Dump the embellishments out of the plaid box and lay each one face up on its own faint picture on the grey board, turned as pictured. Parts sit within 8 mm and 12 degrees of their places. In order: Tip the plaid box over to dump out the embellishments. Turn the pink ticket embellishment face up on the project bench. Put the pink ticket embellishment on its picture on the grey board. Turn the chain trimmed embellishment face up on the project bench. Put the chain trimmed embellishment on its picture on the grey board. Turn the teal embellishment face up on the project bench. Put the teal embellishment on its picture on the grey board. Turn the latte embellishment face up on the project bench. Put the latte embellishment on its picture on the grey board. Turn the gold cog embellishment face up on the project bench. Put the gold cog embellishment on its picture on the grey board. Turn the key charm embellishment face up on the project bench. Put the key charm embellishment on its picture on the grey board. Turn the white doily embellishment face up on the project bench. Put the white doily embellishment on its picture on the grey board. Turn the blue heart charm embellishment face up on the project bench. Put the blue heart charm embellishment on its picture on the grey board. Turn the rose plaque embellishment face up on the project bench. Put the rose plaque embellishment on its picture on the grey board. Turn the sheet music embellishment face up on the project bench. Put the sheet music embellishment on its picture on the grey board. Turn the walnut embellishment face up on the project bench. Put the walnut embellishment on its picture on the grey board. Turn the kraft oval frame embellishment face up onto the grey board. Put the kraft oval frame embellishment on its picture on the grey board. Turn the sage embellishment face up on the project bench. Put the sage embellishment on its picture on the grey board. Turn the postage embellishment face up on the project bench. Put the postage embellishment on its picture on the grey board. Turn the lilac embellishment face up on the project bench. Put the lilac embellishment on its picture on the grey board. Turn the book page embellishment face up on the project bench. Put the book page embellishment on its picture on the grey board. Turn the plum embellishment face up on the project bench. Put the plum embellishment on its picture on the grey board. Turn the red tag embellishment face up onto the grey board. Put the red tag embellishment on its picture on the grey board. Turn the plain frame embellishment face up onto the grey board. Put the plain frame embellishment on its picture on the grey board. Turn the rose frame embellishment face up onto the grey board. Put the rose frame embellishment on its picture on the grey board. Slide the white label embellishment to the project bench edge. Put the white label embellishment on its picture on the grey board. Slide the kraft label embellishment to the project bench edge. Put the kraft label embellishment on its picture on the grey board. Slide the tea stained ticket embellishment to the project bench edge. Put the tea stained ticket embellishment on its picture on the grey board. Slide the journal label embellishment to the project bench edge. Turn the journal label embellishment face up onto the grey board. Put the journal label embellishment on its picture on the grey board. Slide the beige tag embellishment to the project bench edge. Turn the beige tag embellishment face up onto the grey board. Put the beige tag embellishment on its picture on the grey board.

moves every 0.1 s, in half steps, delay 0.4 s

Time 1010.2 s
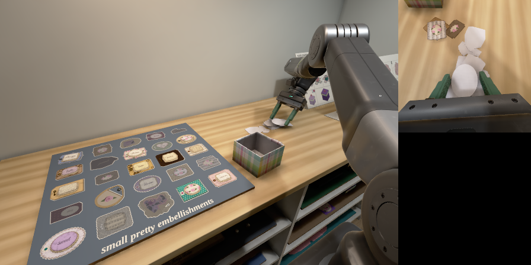C530 R585595444451581469439493579060e583512381

hold
hold
hold
R499494498
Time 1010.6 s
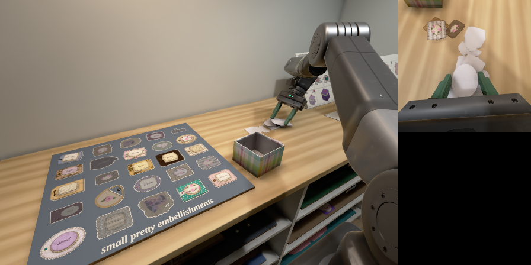C530 R585595444451581469439492578056e583511380

R499484498
R499474498
R499472496
R499478496
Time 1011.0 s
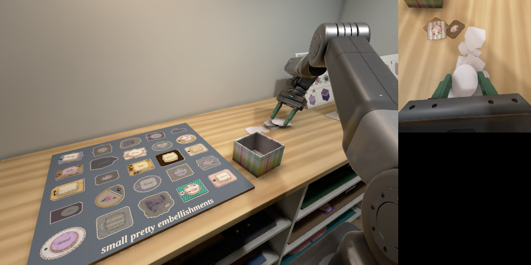C530 R585595444451581469439492579056e583511380

R499488498
hold
hold
hold
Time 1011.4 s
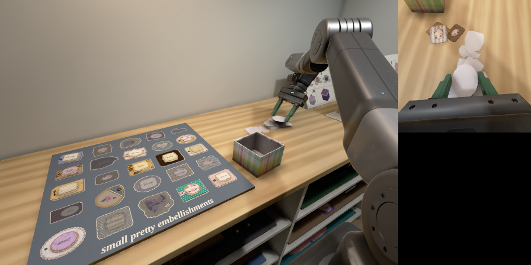C530 R585590443451581469439492579056e583509379

R491484496505500495500
R478472495510500485500
R457468495521500470500
R440474493530498457500
R430478492537496451500
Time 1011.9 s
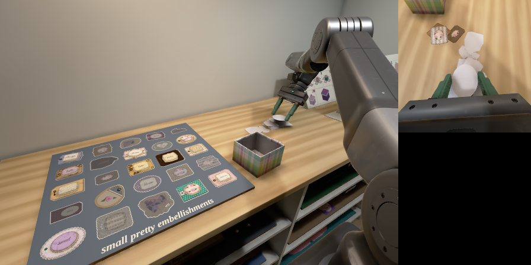C530 R585589444451582469439493579056e582506379

R430486492539498450500
R432492493540498450500
R434496493540496450500
R432496493541496452500
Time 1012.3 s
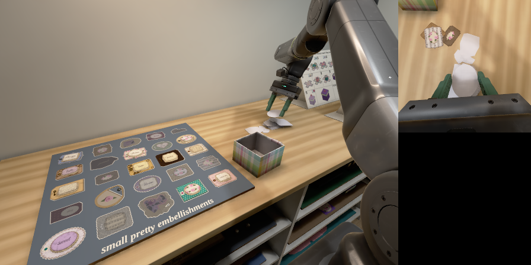C530 R575583443474595485436494577056e566483368

R430498494541496454500
R432498493540496454500
R434500495540496456500
R434502495542496456500
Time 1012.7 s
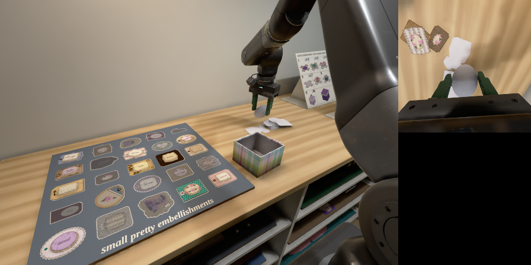C530 R560582441512598515433497574056e548470356

R432504495542494456500
R431508496544494457500
R432512495546494457500
R441524497542494462500
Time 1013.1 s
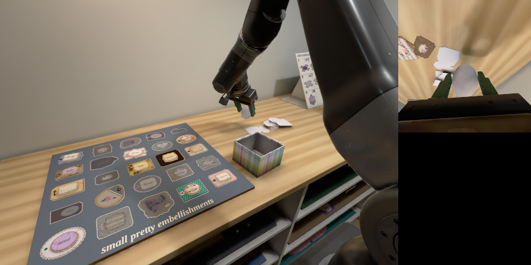C530 R545582440542580543430499571056e533471353

R454540498533496470500
R472540497520498482500
R488530495507500494516
R498514494
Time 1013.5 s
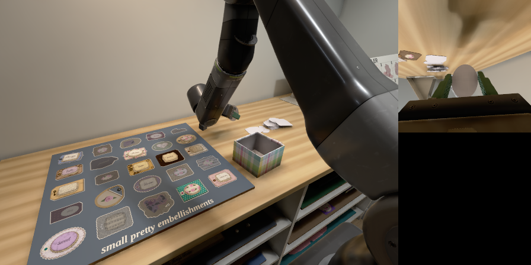C530 R531584439559549564426500568056e521481356

hold
hold
hold
R502492499490500509500
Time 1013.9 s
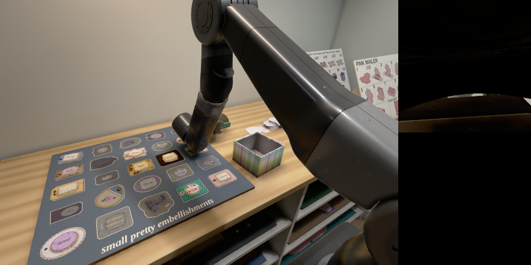C530 R523593438563529572425500566056e511496361

R502484499478500518497
R500484494467498530500
R495492491456498539500
R493498489451496542497
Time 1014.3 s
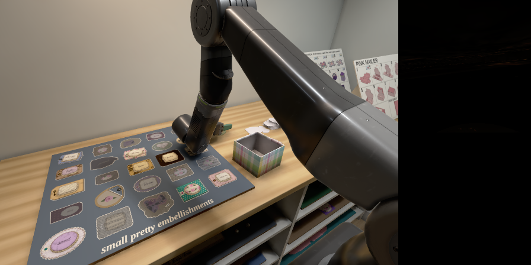C530 R523593438563529572425500566072e511496361

R491504488451494542500
R493506488453492540497
R493506489452490538500
R495508489450488536497
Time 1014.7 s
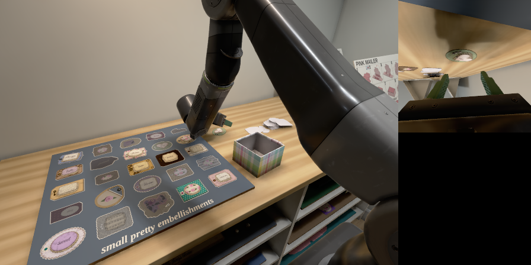C530 R523591437551563559424501565066e519480354

R493510488448486537500
R491510488453484533497
R491508490461486525500
R495504491475492515497
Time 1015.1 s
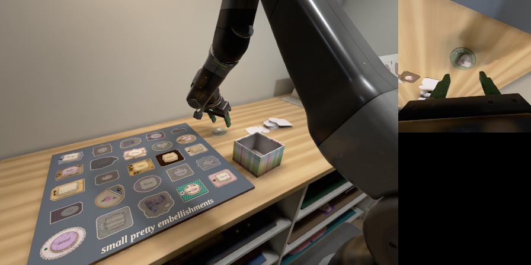C530 R521592435524591532420500560060e526475353

R498500494489498507500
R501498496496500501497
hold
hold
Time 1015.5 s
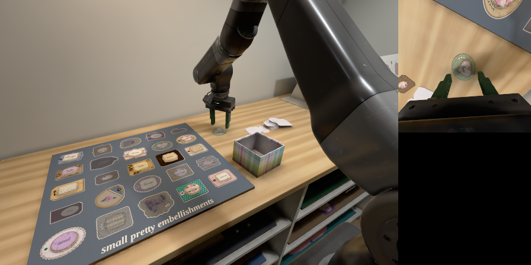C530 R520594434502600503414500551054e531480360

R499504496500498500500
R498512494500494500500
R496518493502494499500
R497520495502496499497
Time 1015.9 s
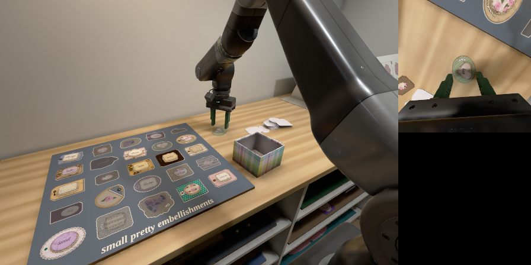C530 R520595433500600500414500551051e531480360

R499516496500498500497
R501510498500500500497
R502502499500500500497
hold
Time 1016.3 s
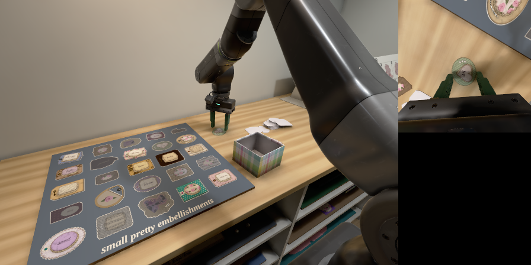C530 R519597432500600500412500548051e530481360

hold
R499498498501500502497
hold
R499498498500500500497
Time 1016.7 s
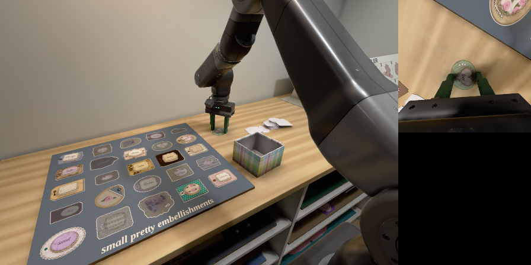C530 R519600432500600500412500547048e530482361

hold
R499500498500500500497
hold
R501498498502500499497
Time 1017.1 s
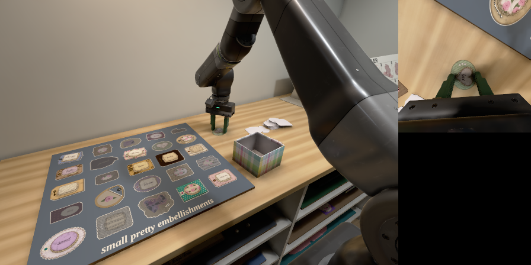C530 R519600432500600500412500547042e530482361

hold
R499498498500500500497
R499492498
R501482498
